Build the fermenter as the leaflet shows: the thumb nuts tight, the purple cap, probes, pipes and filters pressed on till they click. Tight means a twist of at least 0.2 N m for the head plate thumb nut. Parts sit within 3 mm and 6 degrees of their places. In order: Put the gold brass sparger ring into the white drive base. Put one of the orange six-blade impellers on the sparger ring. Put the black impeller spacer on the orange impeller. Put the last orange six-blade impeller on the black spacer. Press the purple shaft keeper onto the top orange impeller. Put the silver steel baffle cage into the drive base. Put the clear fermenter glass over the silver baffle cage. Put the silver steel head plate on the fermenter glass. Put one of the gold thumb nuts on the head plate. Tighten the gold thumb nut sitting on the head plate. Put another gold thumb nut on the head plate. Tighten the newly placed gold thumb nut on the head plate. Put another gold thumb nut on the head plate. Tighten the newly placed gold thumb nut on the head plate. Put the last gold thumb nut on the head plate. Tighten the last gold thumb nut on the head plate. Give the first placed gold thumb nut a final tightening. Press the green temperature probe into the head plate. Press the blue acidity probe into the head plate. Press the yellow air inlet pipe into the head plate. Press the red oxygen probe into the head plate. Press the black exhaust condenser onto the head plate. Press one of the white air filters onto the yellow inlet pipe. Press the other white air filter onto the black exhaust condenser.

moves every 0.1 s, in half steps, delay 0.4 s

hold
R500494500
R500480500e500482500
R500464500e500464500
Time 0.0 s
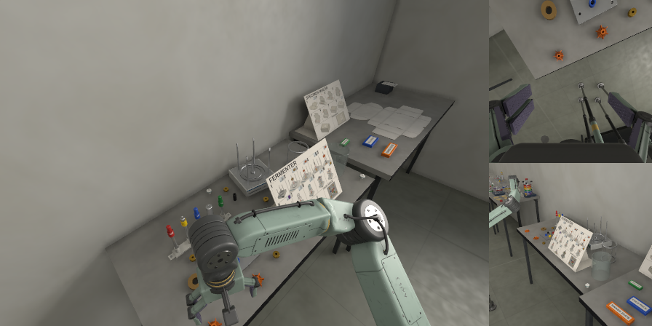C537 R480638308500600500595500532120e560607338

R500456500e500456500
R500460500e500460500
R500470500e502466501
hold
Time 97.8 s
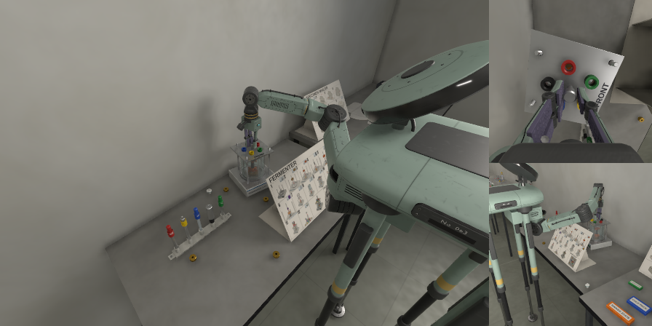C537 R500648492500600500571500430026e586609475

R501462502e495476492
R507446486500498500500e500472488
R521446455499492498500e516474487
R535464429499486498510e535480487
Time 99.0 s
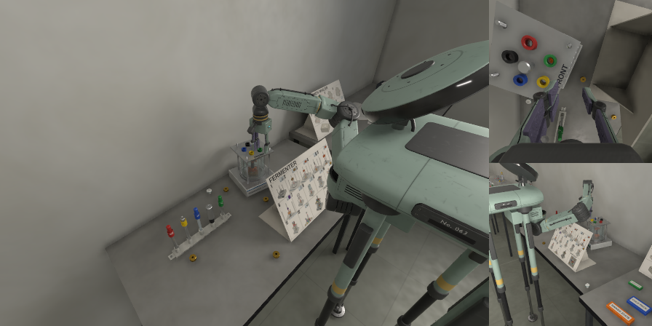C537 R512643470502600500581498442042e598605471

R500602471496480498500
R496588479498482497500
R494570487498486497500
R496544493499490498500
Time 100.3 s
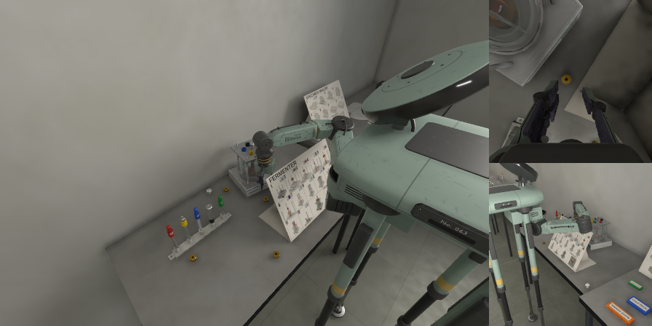C537 R516681452509600498594491468042e598624476

hold
Re502482496
Re504450488
Re504430481
Re501424476
Re499426472
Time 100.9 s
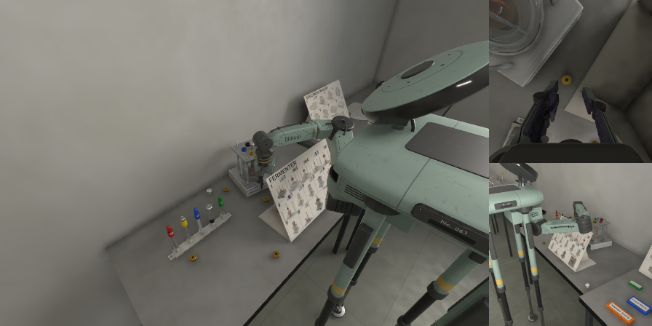C537 R516681452509600498594491468042e598624476

Re498430471
Re494430468
Re493446474
R498500501
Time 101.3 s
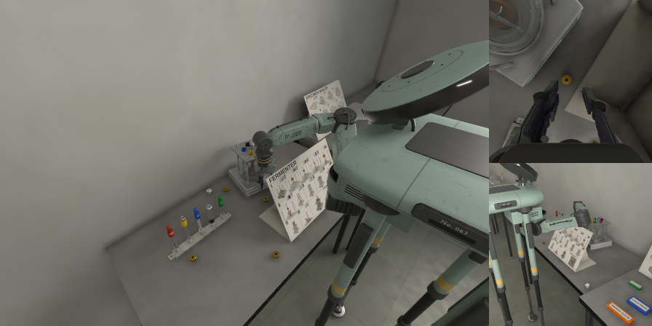C537 R516681452509600498594491468042e598611473

hold
hold
hold
R499520498500496500500e497524514
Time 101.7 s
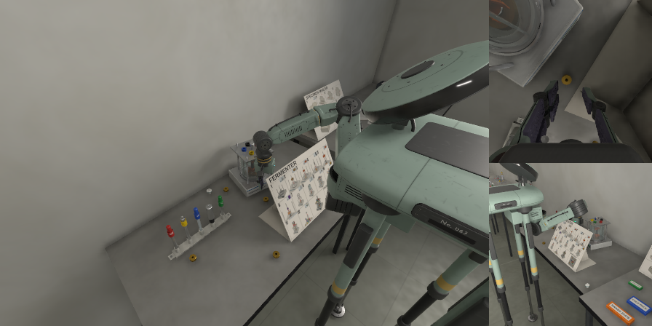C537 R516681452509600498594491468042e597597467

R495540496497492499500e491552530
R492548495497492499500e490566535
R493542497500494500500e491564530
R496524498500496500500e495542518
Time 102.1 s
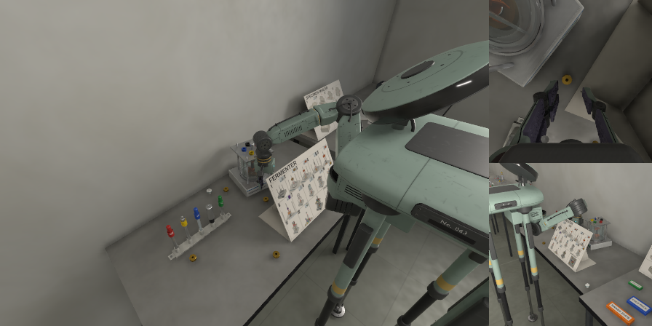C537 R516681452509600498594491468042e597596466

R499508498500498500500e499514506
R500500500
hold
R500504500
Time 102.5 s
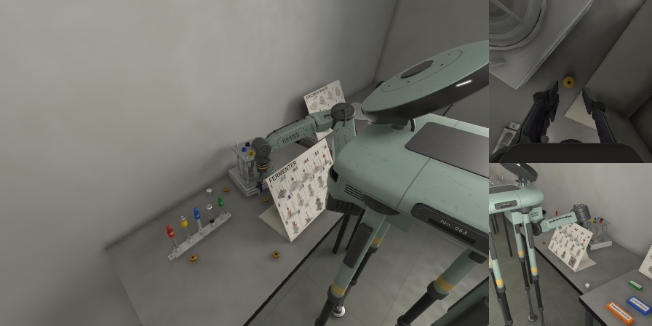C537 R515690452509600497596490473042e595608473

R501524502
R503544501
R502552499
R500546500
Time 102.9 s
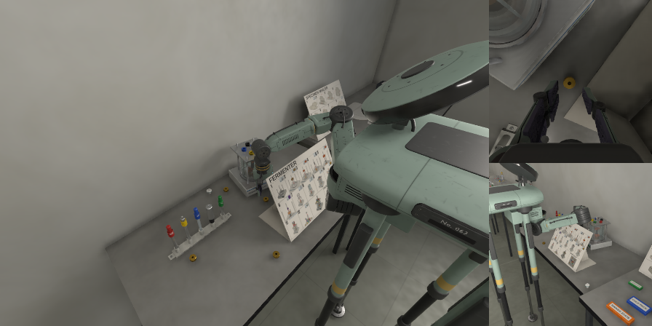C537 R515691451509600497596490474042e595610473

R500528500
hold
hold
R500498500500500500469
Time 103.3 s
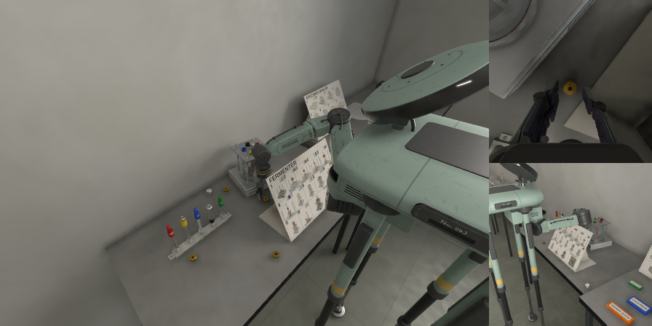C537 R515699452509600497596490474042e594614475

hold
hold
hold
hold
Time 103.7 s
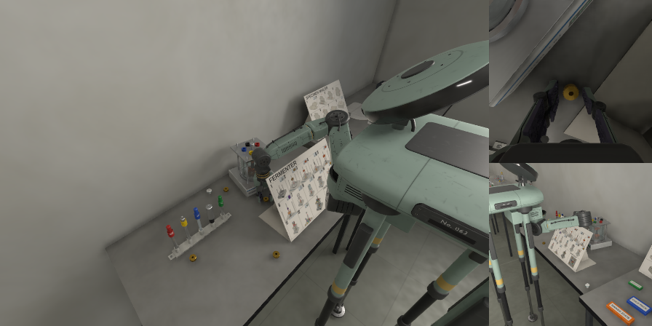C537 R515703452509600497596490474042e593616476

hold
hold
hold
hold
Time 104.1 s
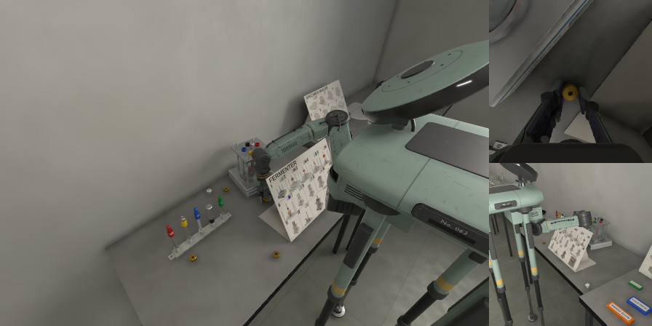C537 R515702452509600497596490474025e593616476

hold
hold
hold
R500490500
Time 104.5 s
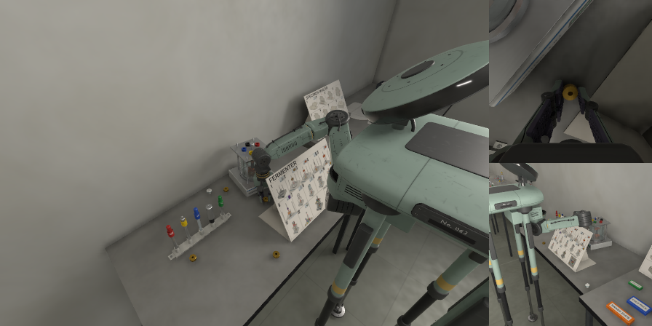C537 R515702452509600497596490474025e593616476

R500474500500498500500e503480493
R495448503500488500500
R487428506498478501500e508494497
R481416508497470502500e504512502
R479412509497464502500
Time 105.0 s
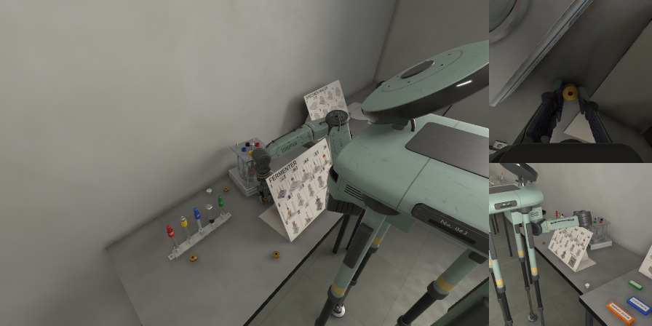C537 R515702452509600497596490474024e593616476

R479410509497462502500
R478412507498460504500
R477416508499460503500
R478418510498462501500e479478497
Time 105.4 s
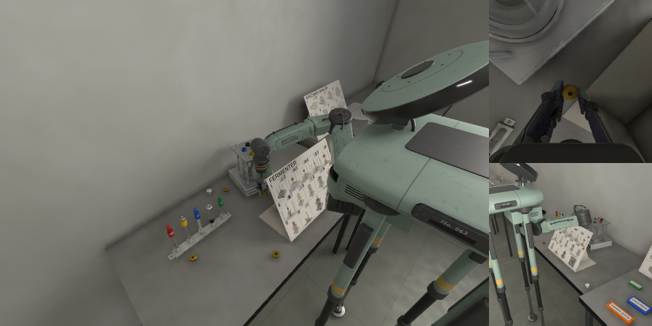C537 R513688453508600498599492488024e595614475

R477420512498462501500e479478497
R478424517499462503500e479484497
R475430524499462503500e476490499
R474436529499462503500e473488499
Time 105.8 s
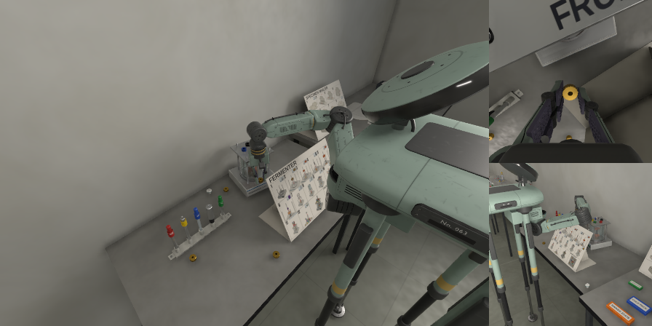C537 R508669454506600498598494517024e593611474

R474444534499462503500e475480495
R471448540499462503500e473484496
R469456551499462503500e469496501
R468468561499462503500e467506505
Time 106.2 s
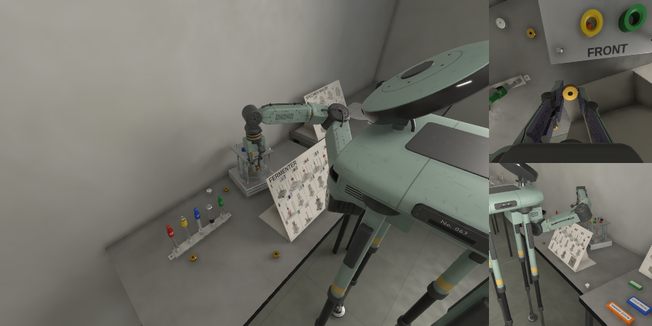C537 R503653458505600499590496544024e588608474

R466482572499462503500e464512507
R464490581502462503500e461514506
R462498584502462503500e460516505
R462504582502464503500e459516503
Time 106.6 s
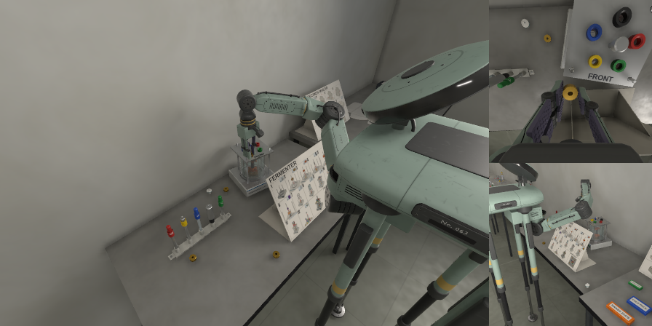C537 R497641467503600499574498567024e582605473

R466512579502464503500e454516503
R467518574504464502500e458516501
R472520559504472502500e467514500
R480516539504480502500e478510500
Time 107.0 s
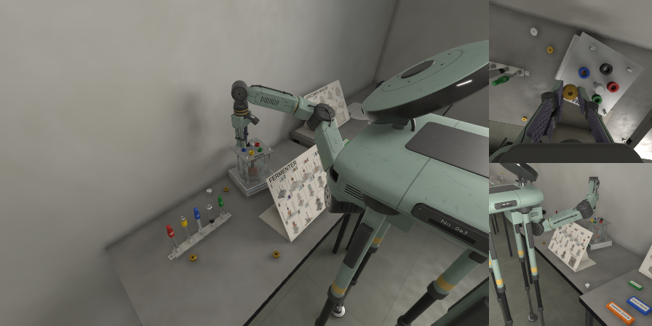C537 R489638483502600498552500585024e573608474

R491510520e491506501
R497504507501496502500e498502501
hold
hold
